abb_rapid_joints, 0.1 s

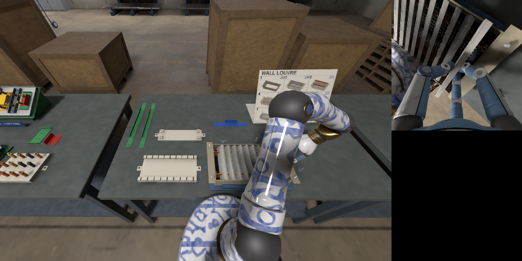R joints 13 47 -53 94 46 90 11, 384 -250 944, -3 49 -87, -2 -87 -49, 1, tips 0 -13 146, 4 3 147, -6 3 146. Torso joints 524. Base. Head 0 49. Camera 18 151 1546, 66 0 -75, 0 -100 0
MoveAbsJ [13.1,47.1,-52.7,93.7,45.8,89.9,10.9], vmax, fine, tool0;
g_MoveTo 0.7;
Set_thumb [0.0,-12.8,146.0];
Set_index [4.3,2.6,146.6];
Set_middle [-6.5,3.0,146.0];
Set_torso [524.4];
Set_base [0.0,0.0,0.0];
Set_head [0.1,48.7];

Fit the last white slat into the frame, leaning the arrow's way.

MoveAbsJ [12.4,48.4,-53.3,94.6,47.0,89.2,10.0], vmax, fine, tool0;
g_MoveTo 0.0;
Set_thumb [0.0,-0.6,139.7];
Set_index [-11.9,-6.4,135.1];
Set_middle [9.4,-5.2,135.5];
Set_base [0.0,0.1,0.0];
